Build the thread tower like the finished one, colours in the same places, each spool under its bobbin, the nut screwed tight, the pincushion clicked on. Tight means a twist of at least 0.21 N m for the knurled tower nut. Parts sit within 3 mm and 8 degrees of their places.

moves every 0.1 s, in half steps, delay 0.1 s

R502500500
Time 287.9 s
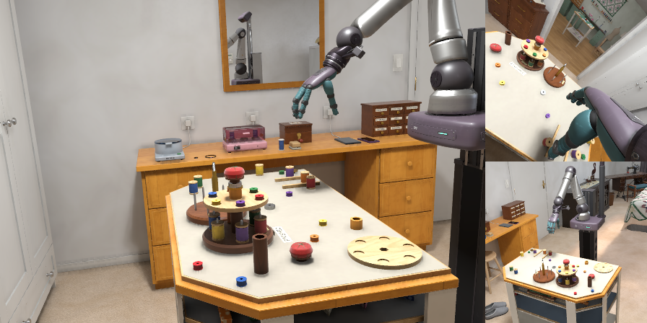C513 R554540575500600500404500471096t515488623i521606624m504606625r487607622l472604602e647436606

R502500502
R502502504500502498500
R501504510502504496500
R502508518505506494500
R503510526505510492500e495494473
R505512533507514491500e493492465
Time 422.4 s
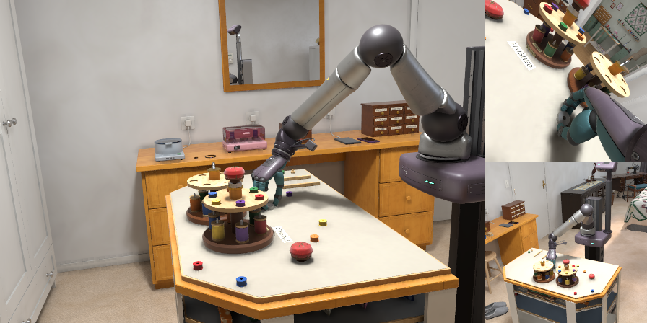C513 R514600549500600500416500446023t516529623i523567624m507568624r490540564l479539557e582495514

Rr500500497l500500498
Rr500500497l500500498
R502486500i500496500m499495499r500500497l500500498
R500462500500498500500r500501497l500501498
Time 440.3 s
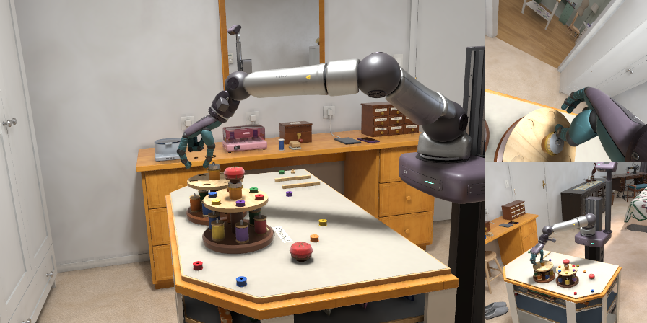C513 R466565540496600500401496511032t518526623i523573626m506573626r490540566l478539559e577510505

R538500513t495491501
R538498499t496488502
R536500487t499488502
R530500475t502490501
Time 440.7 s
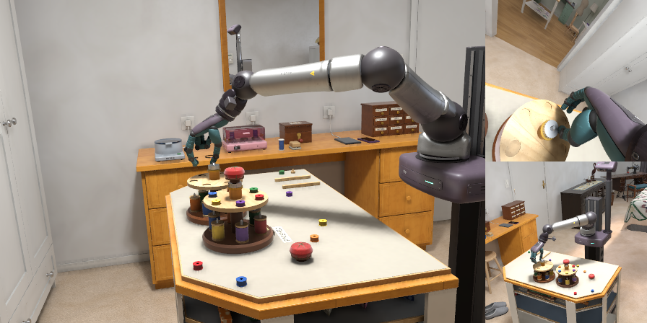C513 R471565544496600501401496511033t510525623i523573626m506573626r490540566l478539559e580508504

R527498470t504495500
R518498478t504499500
Rt503504500
Rt502505500
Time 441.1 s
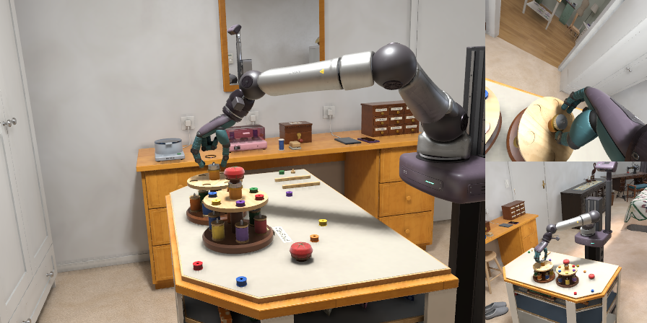C513 R476565539496600501401496511043t513515625i523573626m506573626r490540566l478539559e585506500

hold
Rt500502500
hold
R496500496
R486500488
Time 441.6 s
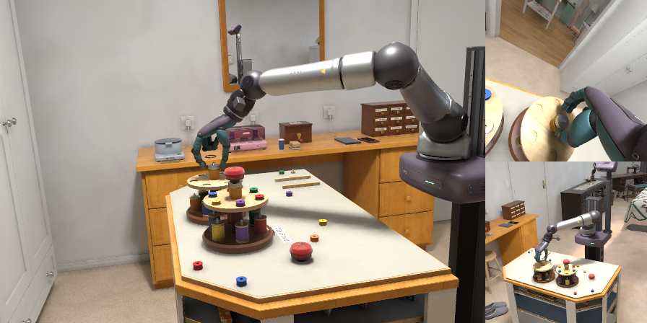C513 R476565538496600501401496511038t515520625i523573626m506573626r490540566l478539559e585506499

R476500482
R472498481
R470498489
R468498501t500503500
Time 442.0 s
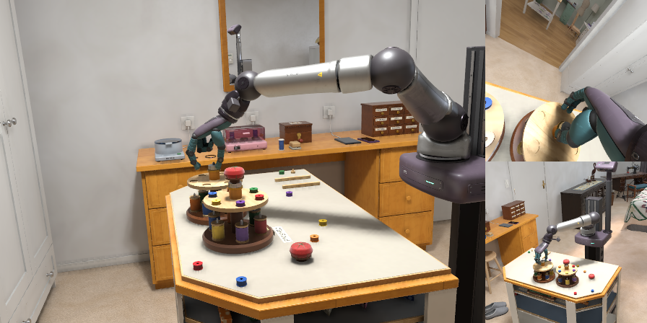C513 R472566535496600501401496511040t515518625i523573626m506573626r490540566l478539559e583509500

R470498511
R474498522t499503499
R483498532
R493500538t497502499
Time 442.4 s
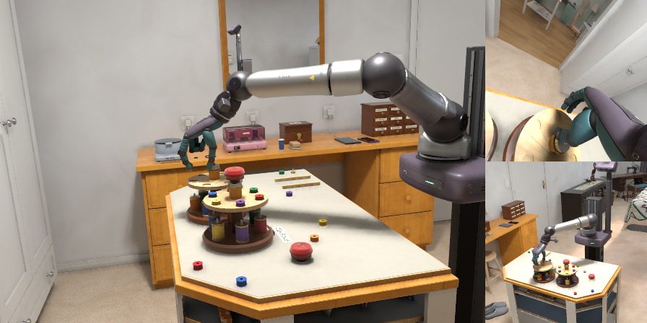C513 R467566536496600501401496511037t518521624i523573626m506573626r490540566l478539559e579511502

R505498540t495501500
R517498538t493499500
R527498531t493496500
R534500519t494492501
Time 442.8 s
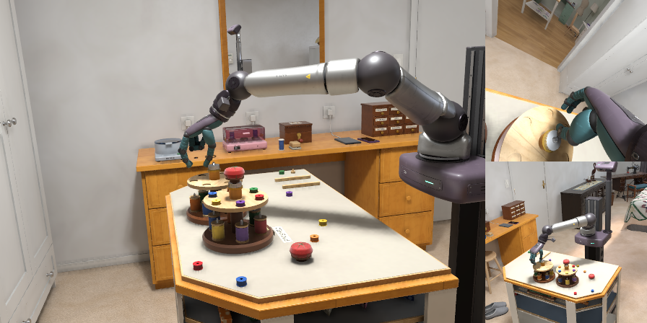C513 R467565542496600500401496511030t516528623i523573626m506573626r490540566l478539559e577510505

R538498507t495489502
R538498493t498488502e526478486
R534500481t501490501
R528498472t503494500
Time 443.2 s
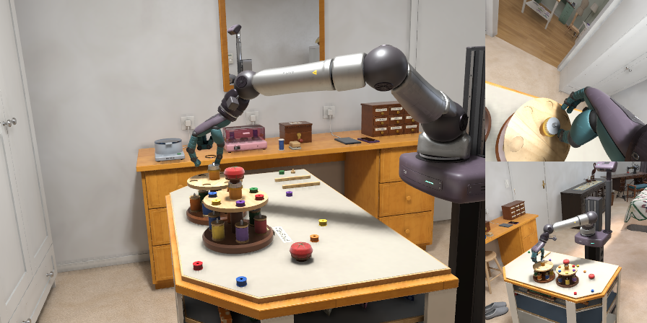C513 R473565543496600500401496511040t510519625i523573626m506573626r490540566l478539559e581507503

R522500474t504498500
R514500484t503503500
Rt502505500
hold
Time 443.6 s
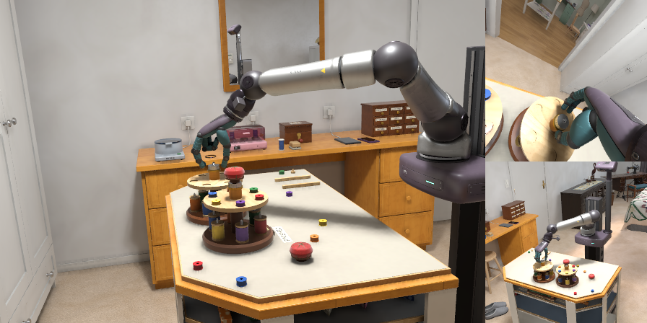C513 R476566538496600501401496511041t514517625i523573626m506573626r490540566l478539559e585505500

hold
Rt501501500
R500498500
R492498492
R482498484
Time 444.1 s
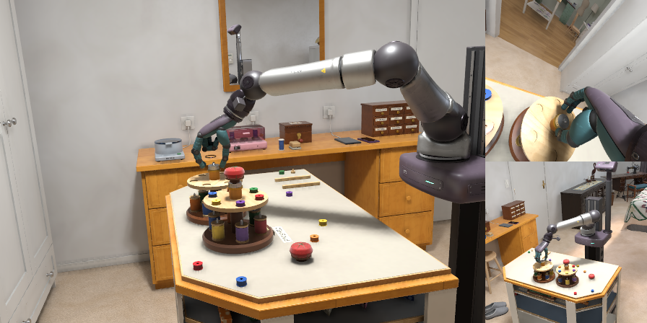C513 R476566538496600501401496511038t515520625i523573626m506573626r490540566l478539559e585505500

R472498481
R468498485
R468498495
R470500505t499502500
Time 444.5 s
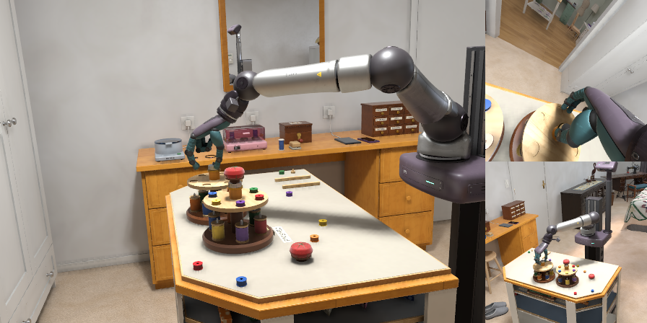C513 R471565535496600501401496511039t516519625i523573626m506573626r490540566l478539559e583508500

R474500518
R477498528t498503500
R487498536t497502499
R499498540
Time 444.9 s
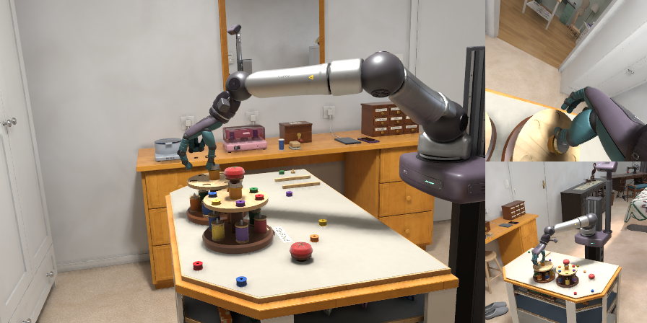C513 R467566537496600500401496511037t519521625i523573626m506573626r490540566l478539559e579510503

R511500538t493500499
R523498534t492497500
R532500523t493494501
R538500513t494491501
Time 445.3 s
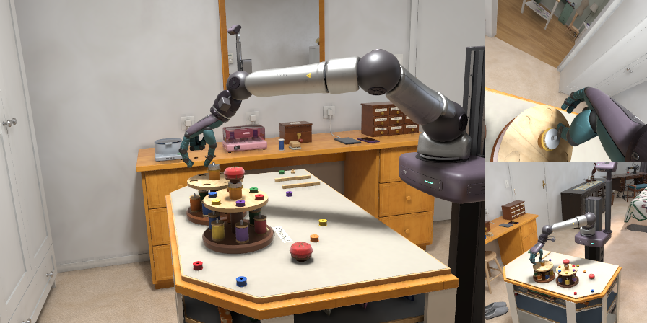C513 R468565543496600501401496511030t515528623i523573626m506573626r490540566l478539559e578509505

R538500499t498489501
R536500487t501490501
R530498475t502494501
R527498470t504497501
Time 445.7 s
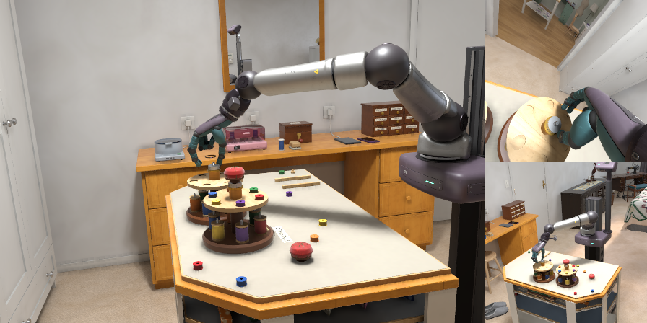C513 R474566542496600500401496511041t511517624i523573626m506573626r490540566l478539559e582506503

R516498478t503502501
R510498490t503504500
hold
hold
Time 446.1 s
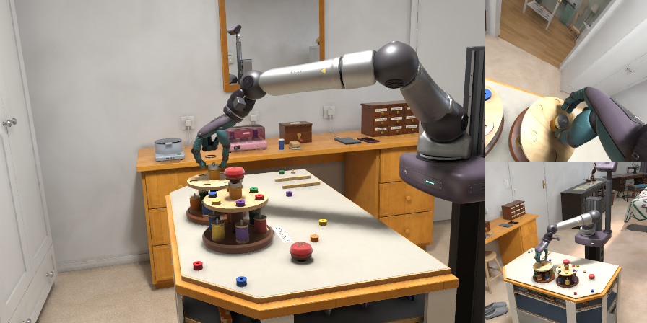C513 R476565538496600501401496511039t514519625i523573626m506573626r490540566l478539559e585506500

Rt500501500
hold
R500492502
R500478502
R502462502
R502450502
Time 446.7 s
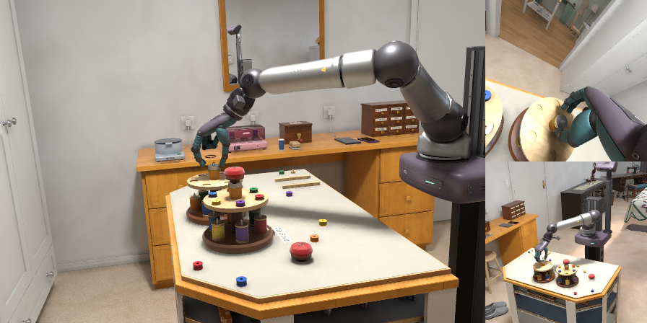C513 R476564538496600501401496511038t515520625i523573626m506573626r490540566l478539559e585505500

R502436502500498500500
R502420502500496500500
R502414504500494500500
R502420504500494500500
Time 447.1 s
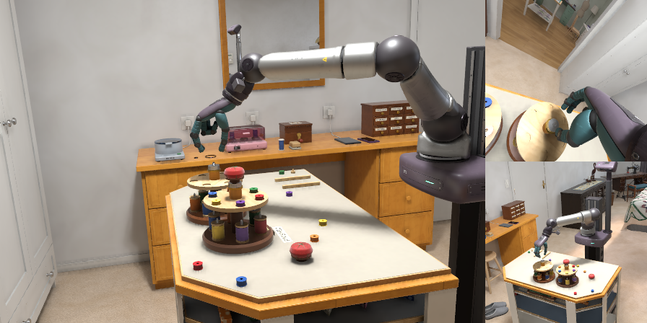C513 R476552538496600501401496510038t515520625i523573626m506573626r490540566l478539559e586502501

R502442504500494500500
hold
R502486502
R502496502
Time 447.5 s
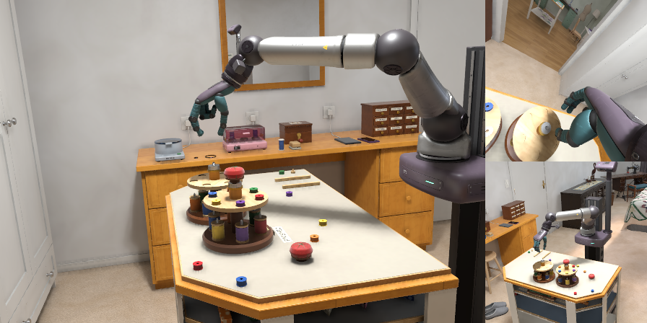C513 R476543539496600501400496507038t515520625i523573626m506573626r490540566l478539559e587499504

hold
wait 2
R500500504498500502500
R496500506498498504500
R490500510498496510500
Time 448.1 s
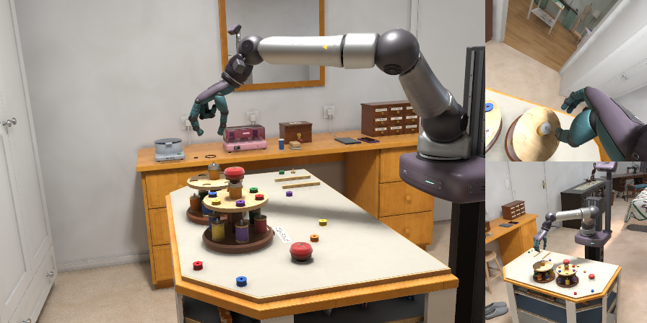C513 R476543538495600500400495507038t515520625i523573626m506573626r490540566l478539559e587498504

R484500514498494514500
R476502518498492520500
R471502527500492526500
R467502539501496530500
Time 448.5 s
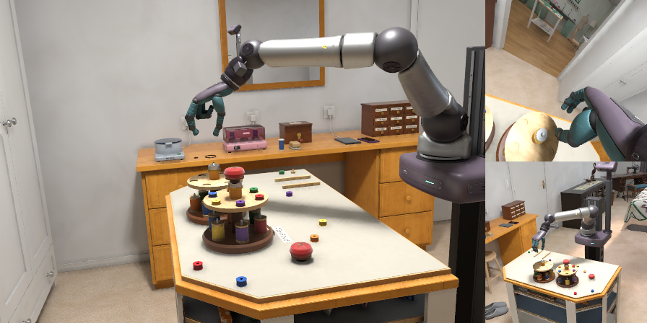C513 R472544540487599499401487503038t515520625i523573626m506573626r490540566l478539559e587497505

R467502551503500534500
R469504565507506536500e498482524
R473500580515510538500e498480526
R478492592525516536500e498482524
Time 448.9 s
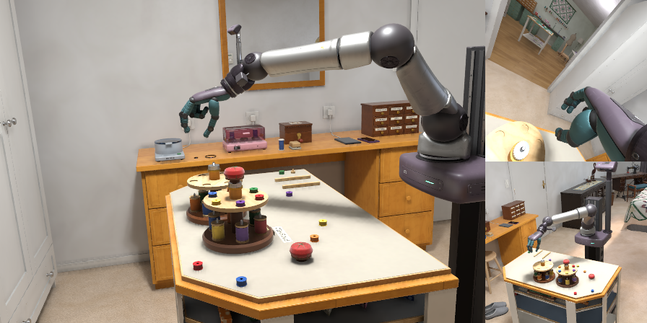C513 R466544549467594502406467502038t515520625i523573626m506573626r490540566l478539559e586495509

R482482600537520533500e498490518
R488472608550524527500e496494514
R496470610556530519500e494496512
R504480600554532509500e494494514
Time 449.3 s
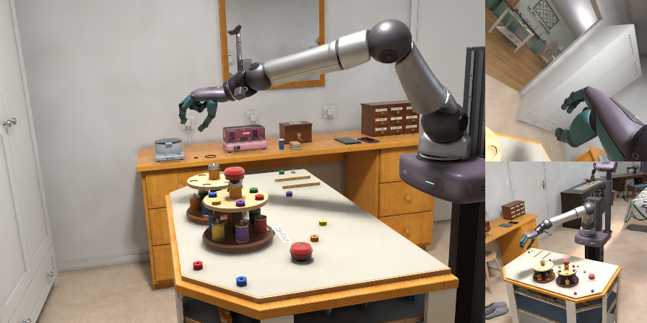C513 R462541567452584527414449503038t515520625i523573626m506573626r490540566l478539559e586492512

R505504568540532501500e494488526
R502530524524526490500e493480540
R502550484510520482500e495474548
R511558460501518472500e499470552
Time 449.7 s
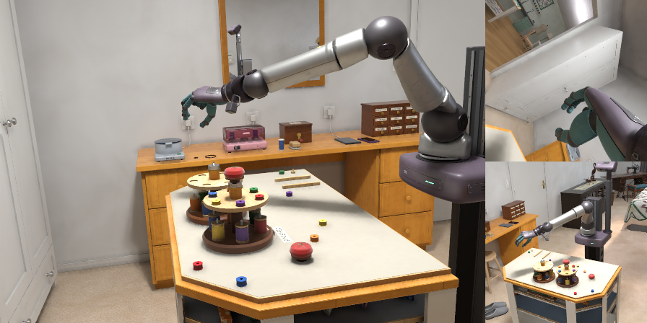C513 R462542578459575552415448507038t515520625i523573626m506573626r490540566l478539559e585490516

R521556446495514466500e501468554
R529550441483508466500e503468562
R531538441471504467500e505466570
R529522441460500473500
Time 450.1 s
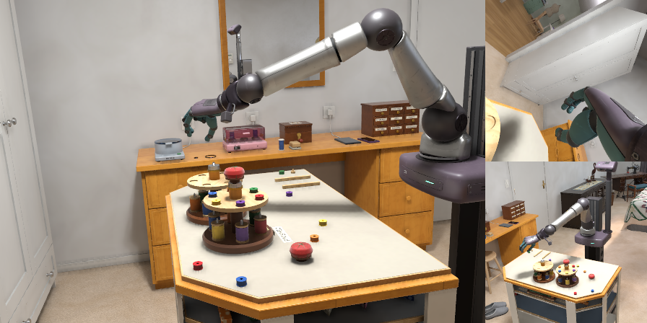C513 R466552569478583550407466516038t515520625i523573626m506573626r490540566l478539559e585485525

R525506436458496477500
R523490432458490479500
R523478430460488483500
R523468430462486485500
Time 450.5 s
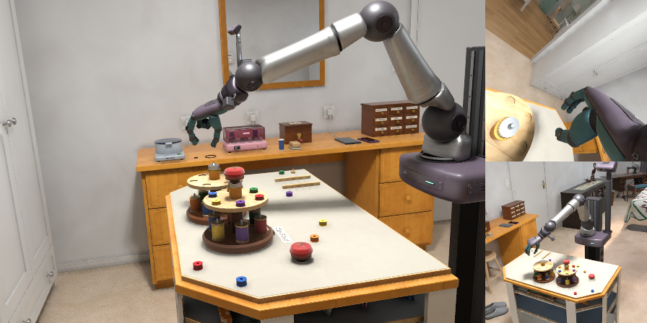C513 R470554557489595529403483519038t515520625i523573626m506573626r490540566l478539559e587479538

R523462434466484489500
R523460440470484491500
R519460448476484494500
R517466456480486494500
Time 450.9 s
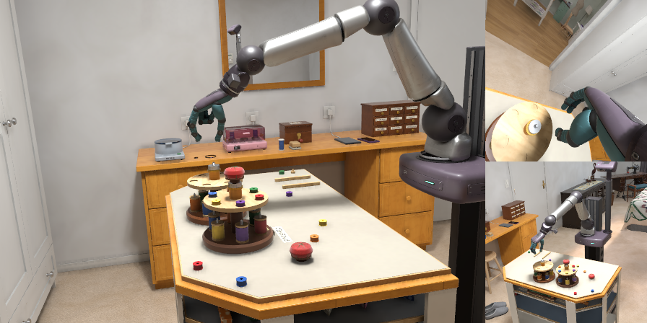C513 R474548545494599509401493513038t515520625i523573626m506573626r490540566l478539559e590475546

R513472468486490496500
R510482480490494498500
R506490490
hold
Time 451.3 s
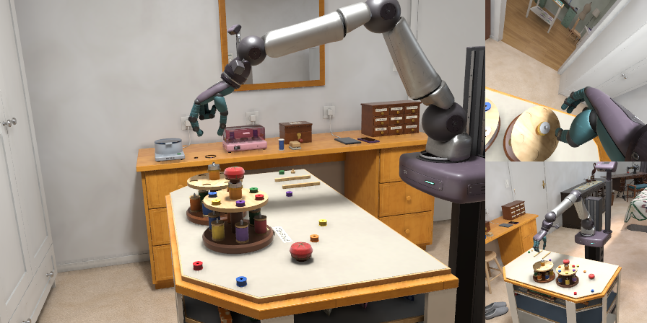C513 R476543539496600501400496507038t515520625i523573626m506573626r490540566l478539559e592474550

hold
hold
R504516502
R506534502t500498500i500502500m500502500
R506558502
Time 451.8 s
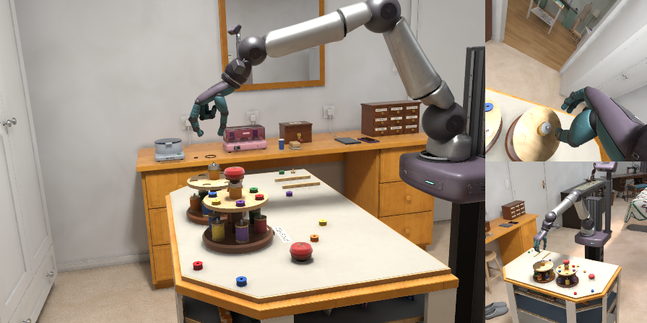C513 R476544539496600500400496507038t515520625i523573626m506574626r490540566l478539559e592474550

R506570502
R506572502
R504560502
R504536502
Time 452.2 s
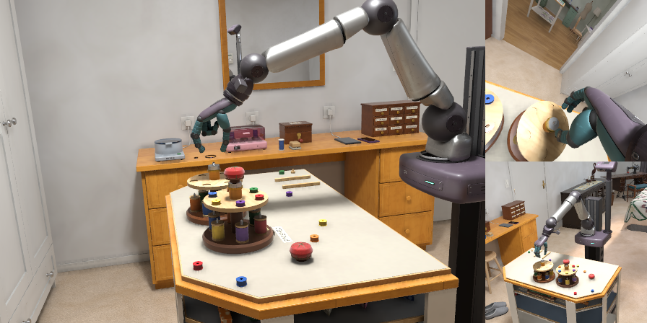C513 R477556539496600500400496507042t515518625i523575626m506575626r490540566l478539559e590475549

hold
hold
R502500500
hold
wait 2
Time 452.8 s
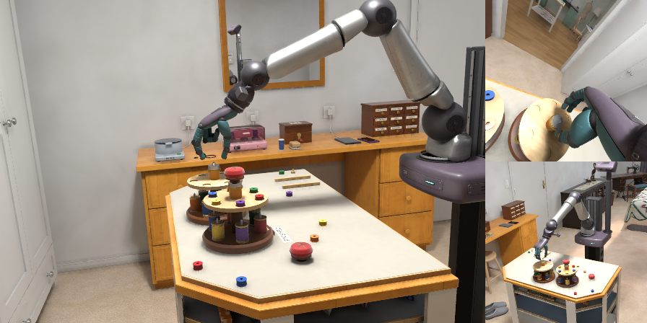C513 R477560539496600500400496507042t515518625i523575626m506575626r490540566l478539559e589476549

R502500502t500502500i500498500m500499500
R500512502m500498500
R500524502
R500530502
R502528502
